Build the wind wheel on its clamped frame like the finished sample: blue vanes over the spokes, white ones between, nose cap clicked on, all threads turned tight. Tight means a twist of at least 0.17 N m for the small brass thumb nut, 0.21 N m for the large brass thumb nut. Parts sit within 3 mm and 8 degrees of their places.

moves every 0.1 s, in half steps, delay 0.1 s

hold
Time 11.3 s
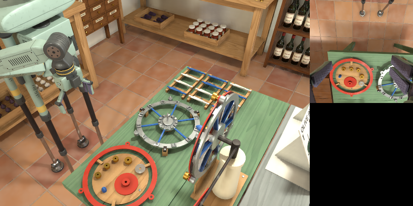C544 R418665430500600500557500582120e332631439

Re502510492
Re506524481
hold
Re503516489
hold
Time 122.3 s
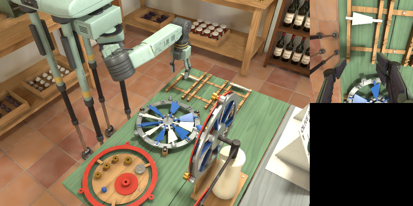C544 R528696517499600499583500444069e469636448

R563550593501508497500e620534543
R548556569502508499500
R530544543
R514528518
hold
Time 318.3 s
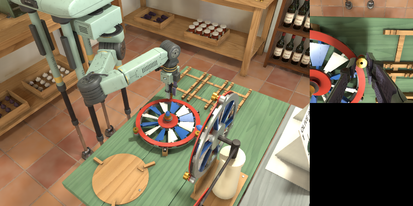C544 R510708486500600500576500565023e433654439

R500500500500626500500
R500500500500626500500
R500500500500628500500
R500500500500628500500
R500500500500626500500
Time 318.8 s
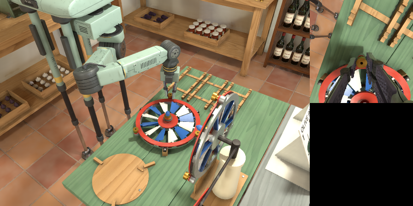C544 R510708486500600500596500471023e432646441

R500500500500626500500
R500500500500626500500e498484505
R500500500500626500500e499492503
R500500500500626500500e500500500
R500500500500628500500e501496502
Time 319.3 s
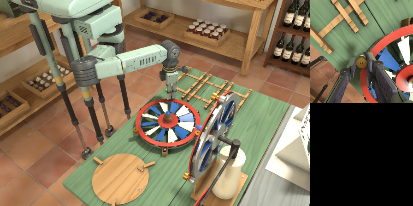C544 R510708486500600500515500401023e431639443

R500500500500626500500e502506499
R500500500500628500500e503500501
R498500501500628500500e502494504
R498500501500626500500e500500500
R498500501500626500500
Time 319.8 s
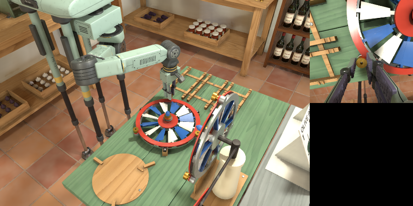C544 R510708486500600500418500443023e431638443

R498500501501614502500e502502499
R498500501500596500500e501508497
R498500501500568500500
R498500501500544500510
R498500501500522500508
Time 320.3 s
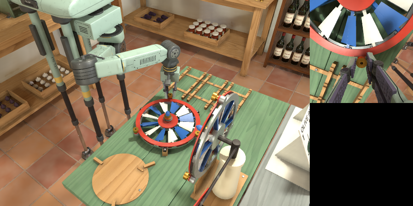C544 R510708485500600500403500526023e431637444

hold
hold
R502500499500494500500
R500500500500464500500
R500500500501430502500
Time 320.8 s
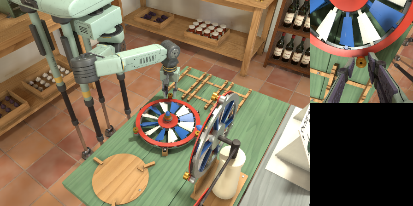C544 R510708486500600500402500519031e431637444

R500500500501404502500
R503500501500390500500e508548485
R500500500500380500500
R500502500500376500500
R500502500500378500500
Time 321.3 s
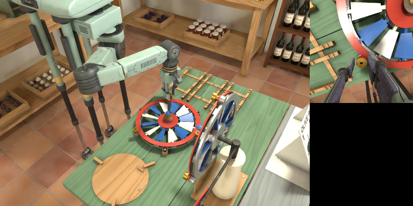C544 R510708485500600500421500439031e432646441

R500500500500380500500
R500500500500380500500
R500500500500380500500e508540494
R500500500500378500500
R500500500500380500500
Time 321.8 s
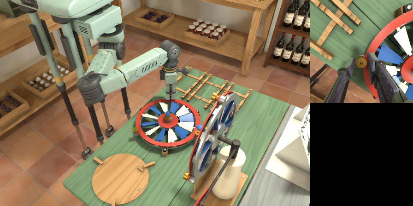C544 R510708486500600500527500404031e433658439

R500500500498382501500e504500500
R500500500498382501500e503492501
R500500500500380500500
R500500500500378500500e498496501
R500500500500380500500e498492501
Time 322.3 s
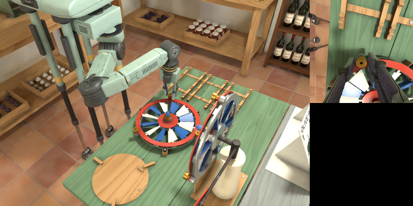C544 R510708486500600500595500467031e434660438

R498500501500380500500
R500500500500380500500e498496501
R500502500500380500500e499490503
R500500500498380501500
R500500500500378500500e503502501
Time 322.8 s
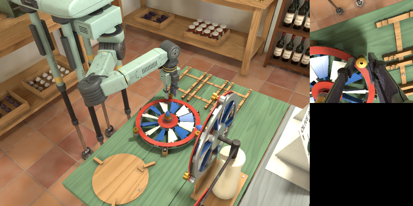C544 R510708486500600500574500567031e434658439

R500500500500380500500e501492502
R500500500500384500500
R500500500500402500500
R500500500500430500482
R500500500500462500500
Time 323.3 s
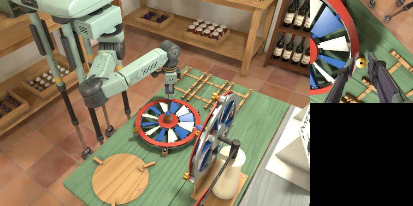C544 R510708486500600500483500599031e434661438

R500500500500486500500
hold
hold
hold
R501500502500500500500
